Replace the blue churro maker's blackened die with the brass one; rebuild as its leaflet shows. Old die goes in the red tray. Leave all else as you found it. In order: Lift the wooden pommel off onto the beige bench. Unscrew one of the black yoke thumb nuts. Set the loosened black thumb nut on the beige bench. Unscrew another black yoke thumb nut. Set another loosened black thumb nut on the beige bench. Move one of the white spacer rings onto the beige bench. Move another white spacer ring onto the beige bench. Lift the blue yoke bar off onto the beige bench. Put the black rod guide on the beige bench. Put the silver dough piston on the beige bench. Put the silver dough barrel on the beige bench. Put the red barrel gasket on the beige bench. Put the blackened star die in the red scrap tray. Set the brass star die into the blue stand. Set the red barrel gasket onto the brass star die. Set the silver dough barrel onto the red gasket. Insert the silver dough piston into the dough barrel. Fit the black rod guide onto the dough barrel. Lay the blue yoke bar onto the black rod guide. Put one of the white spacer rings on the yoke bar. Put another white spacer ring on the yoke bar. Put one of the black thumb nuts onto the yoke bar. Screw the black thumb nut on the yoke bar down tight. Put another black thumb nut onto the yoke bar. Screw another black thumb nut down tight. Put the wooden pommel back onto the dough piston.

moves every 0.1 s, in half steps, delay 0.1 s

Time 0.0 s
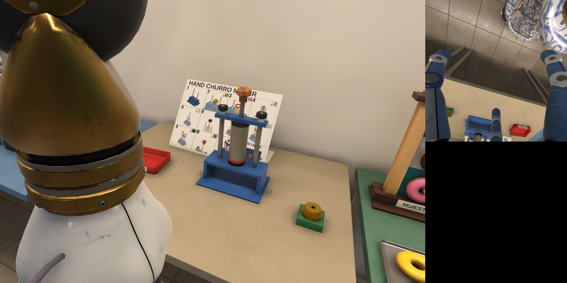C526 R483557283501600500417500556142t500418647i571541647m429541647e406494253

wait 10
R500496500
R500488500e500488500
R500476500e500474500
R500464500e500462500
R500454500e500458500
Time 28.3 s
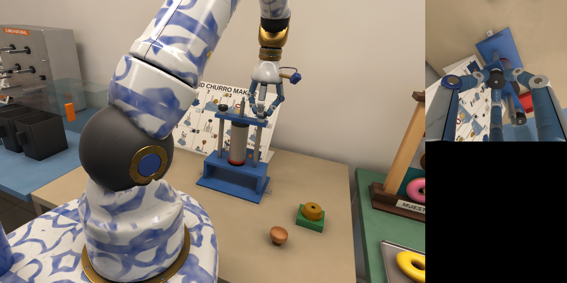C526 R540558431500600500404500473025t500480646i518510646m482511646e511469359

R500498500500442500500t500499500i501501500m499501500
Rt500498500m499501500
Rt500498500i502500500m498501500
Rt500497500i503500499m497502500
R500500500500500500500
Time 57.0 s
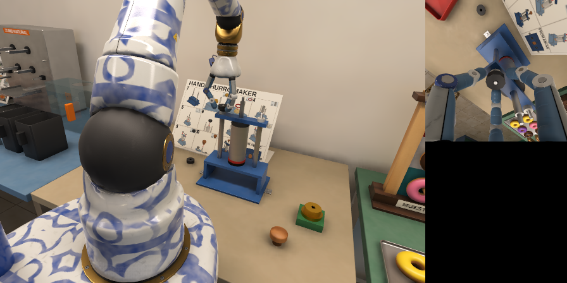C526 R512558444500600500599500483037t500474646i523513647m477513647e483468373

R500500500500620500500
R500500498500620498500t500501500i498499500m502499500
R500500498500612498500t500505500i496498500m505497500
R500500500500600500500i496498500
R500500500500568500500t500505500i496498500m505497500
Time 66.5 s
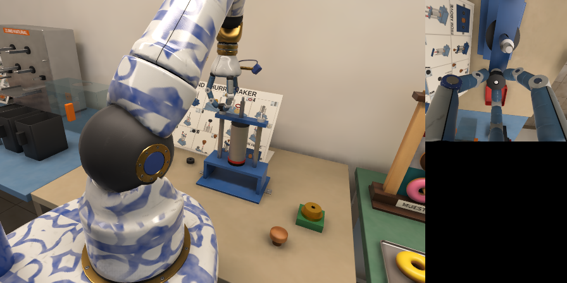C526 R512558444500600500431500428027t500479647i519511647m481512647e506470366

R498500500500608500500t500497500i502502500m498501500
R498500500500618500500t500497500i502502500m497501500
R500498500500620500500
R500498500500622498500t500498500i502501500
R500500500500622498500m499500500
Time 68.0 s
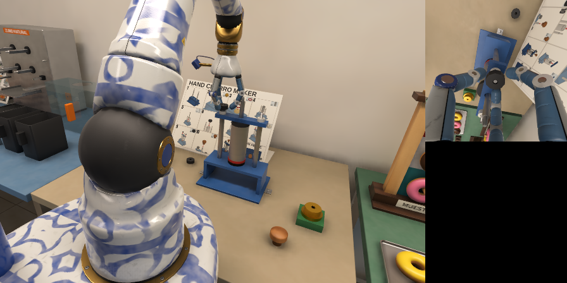C526 R512558444500600500572500570037t500474646i523513647m477513646e488467371

R500500498500620498500
R500500498500620500500
R502500498500620500500
R502500500500620500500
R500498500500620498500
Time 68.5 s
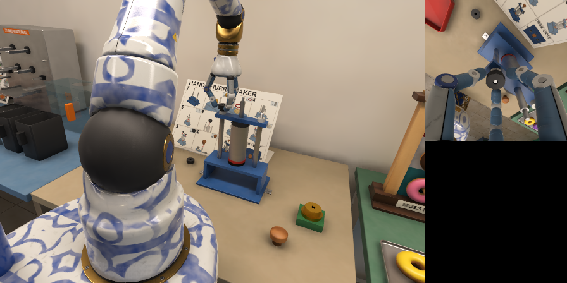C526 R512558444500600500594500466037t500474646i523513647m477513646e483468372

R500498498500620498500
R500500498500616500500t500504500i496498500m504498500
R500500500500606500500
R500500500498580500500t500504500i496498500m504497500
R500500500500540500500t500505500i496497500m504497500
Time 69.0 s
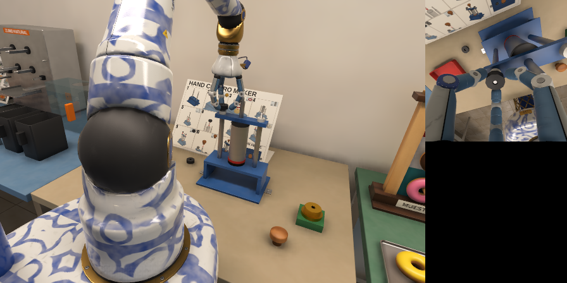C526 R512558444500600500514500401031t500476646i521512647m480512646e477469374

R500500500500512500500i496497500m504497500
Rt500501500i498499499m502498499
R500500500t500505497i493497496m507495496
R500500500500482500500t500507496i490495494m510494494
R500500500500444500500i490495495
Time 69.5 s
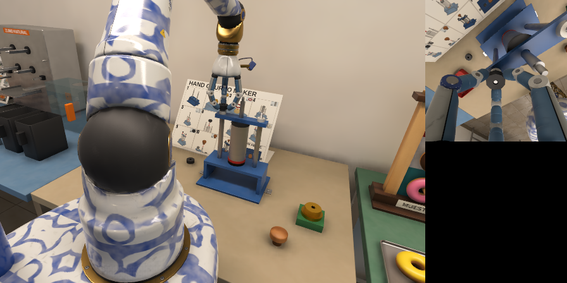C526 R512558444499600500496500400027t500478647i519510647m481511647e476469375

R500498500500410500500i491495496m509495496
R500498500500390500500t500507497i491495496m510495495
R500498500502382500500t500508497i490494496m512494495
R500498500502380500500t500509496i488494494m513493494
R500498500500380500500t500510496i488493494m514493494
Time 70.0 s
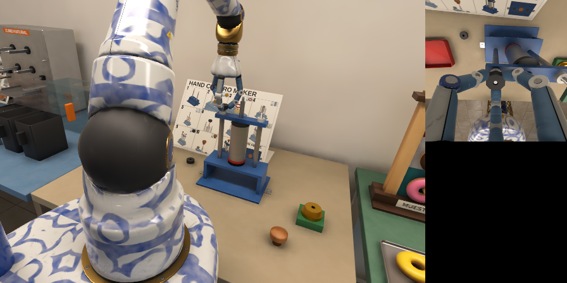C526 R512558444500600500570500428025t500479646i517510646m482510646e480468373

R500498500500380500500
R500498500500380502500
R500498498500380502500
R500498500500380500500
R500498500500378500500
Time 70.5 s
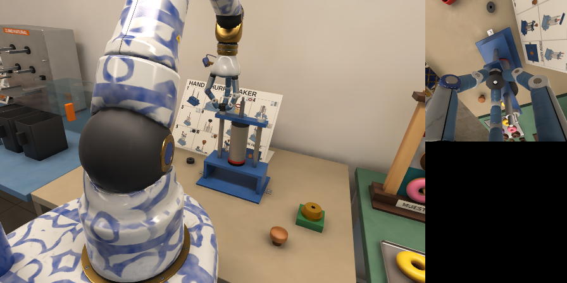C526 R512558444500600500595500531025t500479646i517509646m482510646e486467371

R500498498500378500500
R500498498500380502500
R500498498500380502500
R502498500500380500500
R502498500500380500500
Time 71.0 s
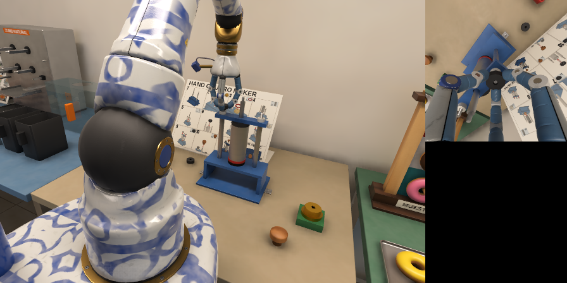C526 R512558444500600500513500599025t500479646i518509646m482510646e491467369

R502498500500380500500
R502498500500380500500
R502498500500378500500
R502498500498380502500i486495494
R502498500498380502500
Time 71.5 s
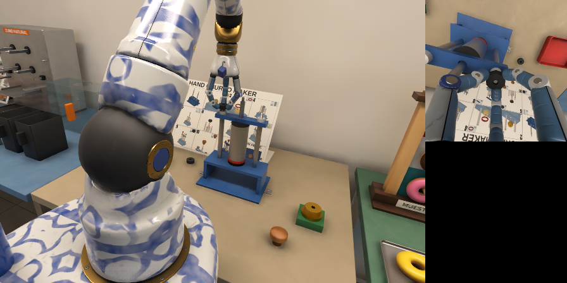C526 R512558444500600501416500554025t500479646i518509646m483511646e497468367

R502498500500380500500
R500498500502380500500
R500498500500384500500t500505498i493496497m507495497
R500498502500392500500t500501500i499499500m501500500
R500498502500436500500t500499500i501500500m500501500
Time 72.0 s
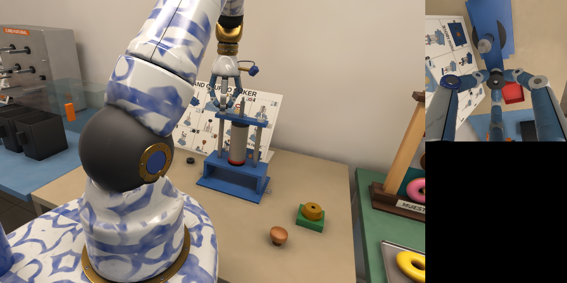C526 R512558443500600500419500441026t500479646i518511646m482511647e505470366

R500500500500514500500t500498500i501500500m499501500
R498500500500578500500t500498499i502501499m499501499
R498500500500610500500t500497500m498501500
R500500500500618500500i502502500m498501500
R500500500500620500500i502501500
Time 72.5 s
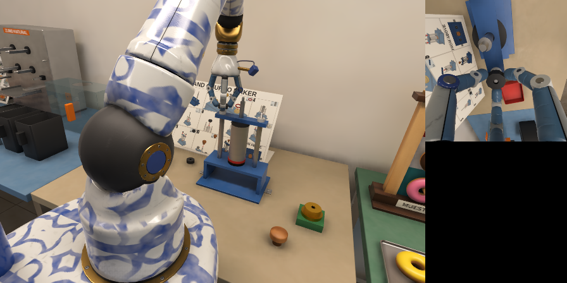C526 R512558444500600500405500469031t500476646i520512646m480513646e502469366

R500500500500620500500t500499500i502501500m498500500
R500498500500620498500t500499500m498500500
R500498500500620498500t500499500
R500500500500622500500
R500500500500620500500
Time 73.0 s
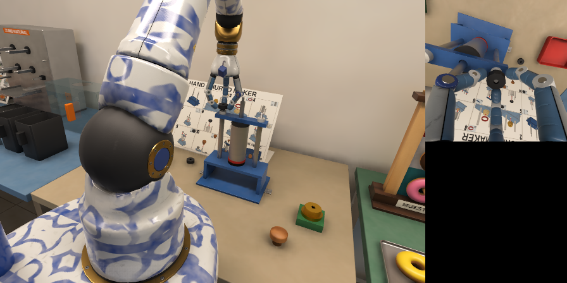C526 R512558444500600501430500571036t500474646i522513646m477513647e496467368

R500500500500620500500t500499501
R500498500500620500500
R502498500500620500500t500499500
R502500500500620498500
R500500500500620498500
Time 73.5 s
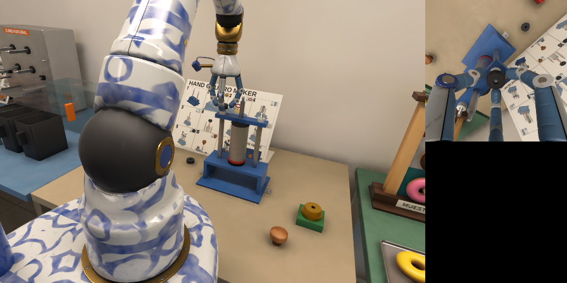C526 R512558444500600500534500594037t500473647i523513646m477513647e490467370

R500500500500620500500
R502500500500620500500
R502500500500620500500
R500500498500620500500
R500500498500620498500
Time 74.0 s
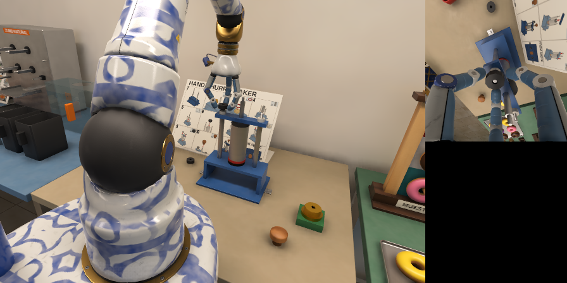C526 R512558444500600500599500510037t500473646i523513646m477513647e485468372

R500500498500620498500
R500500500500620500500
R500498500500620500500
R500498500500616500500t500504500i497498500m505497500
R498500498498606500500
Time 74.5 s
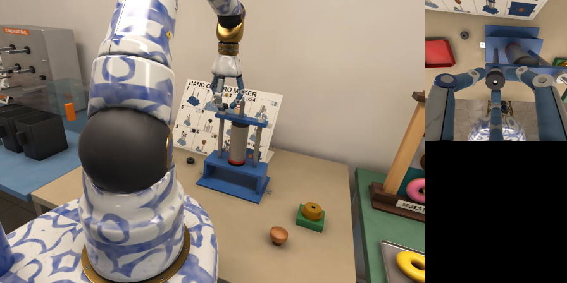C526 R512558444500600500552500415037t500473646i523513646m477513647e479468374

R500500498498582500500t500504500i496498500
R500500500500544498500t500505500i496498500m505497499
R500500500500498498500m501499499
R500500500500448500500t500501500i499500500m502498499
R502500500500410500500t500504498i494497497m507495497
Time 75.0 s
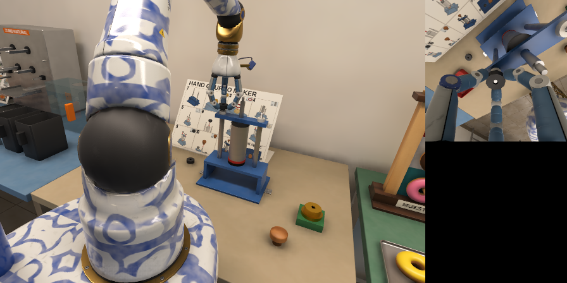C526 R512558444500600500499500400027t500478647i519511647m481511647e476469375

R500498500500390500500t500508496i490494495m513493494
R500498500500382500500t500509496i490493495m514493494
R500498500500380502500t500510495i489493494m515493493
R500498500500380502500
R500498500500380500500
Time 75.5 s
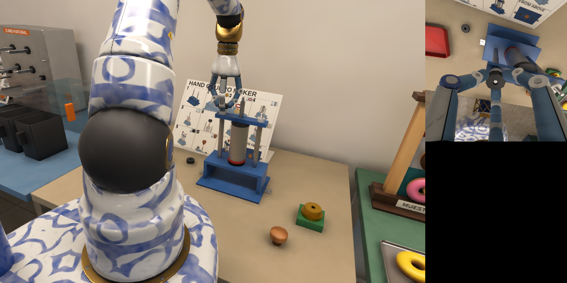C526 R512558444500600500583500444025t500479646i518510646m482510647e481468373

R500498500502380500500
R500498500500380502500
R500498500500378502500
R500498500500378502500
R500498498500380500500
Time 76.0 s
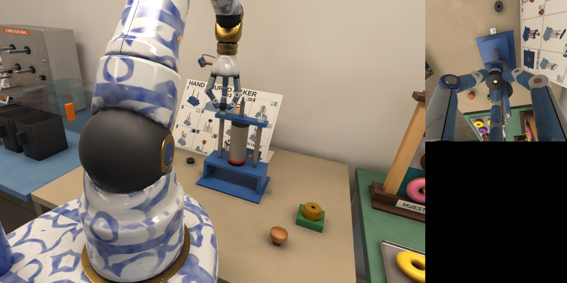C526 R512558444500600500587500550025t500479646i517509645m482510647e486467371

R500498500500380500500
R500498500500380502500
R500498500500380502500
R500498498500380500500t500510496i488495495
R500498498500378500500
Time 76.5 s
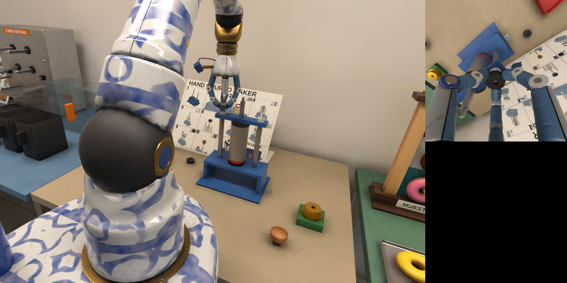C526 R512558444500600500493500600025t500478646i518509645m482510646e492467369

R500498500500378502500
R500500500498380502500
R500500500500380500500
R500500500500380500500
R500498500500380500500
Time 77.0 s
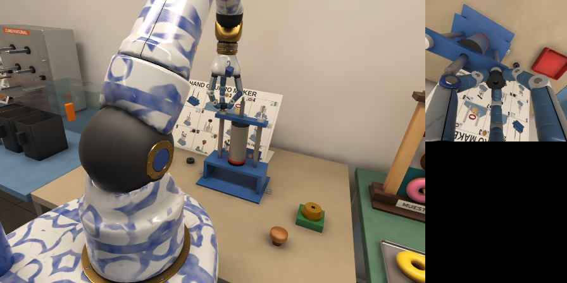C526 R512557444500600501407500536025t500479646i518509646m483511646e498468367

R500498500500380500500
R500496500500384500500
R500496500500394500500i487496494m513491493
R500496500500418500500
R500496500500458500500
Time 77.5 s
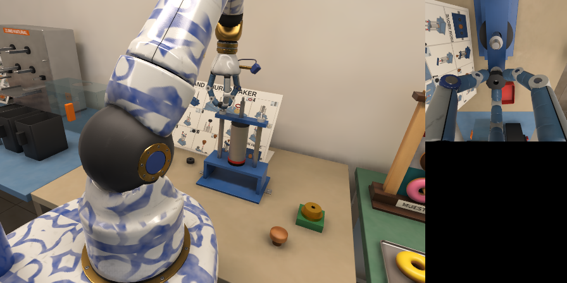C526 R512557444500600501424500435025t500479646i518509646m483511646e504469366

hold
R500500500t500508497i490496496m512493494
Rt500506498i492498497m510494496
R500488500500502500500
R500466500500504500500
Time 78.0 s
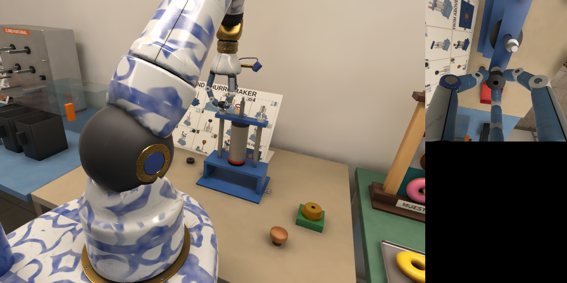C526 R512556444500600501437500423025t500479646i518510646m482511647e505470365

R493452493500512500500m511494495
R480452478498528500500
R465476459498544500500
R448514441500556500500t500507497i491497496m512493494
R441552429500560500500t500508497i490496496m513492494
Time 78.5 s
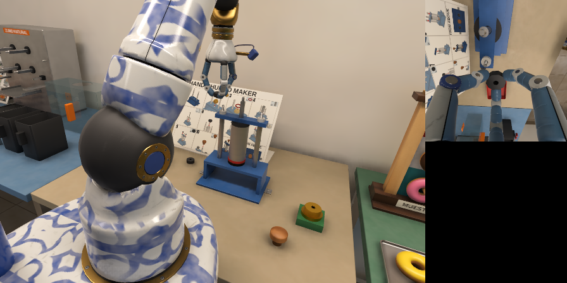C526 R507548437500600500420500441025t500479646i517510646m482511647e500464360

R440584431500558500500t500509496i488495495m514492493
R447606439500552502500m515491492
R455620448498544502500
R464626456498536500500
R470630466500530500500
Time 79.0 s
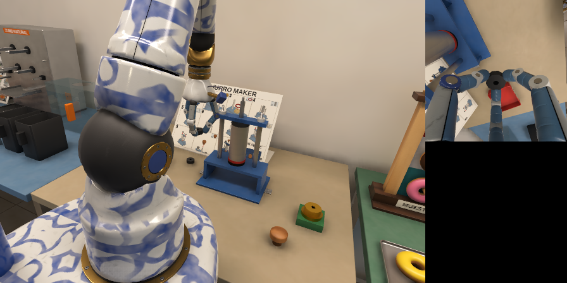C526 R492574421500600500401500485025t500479646i517510646m482511647e493460356

R477632473502526500500
R483634480502522500500
R488628487500518500500
R495614495500512500500
R498594498502508498500
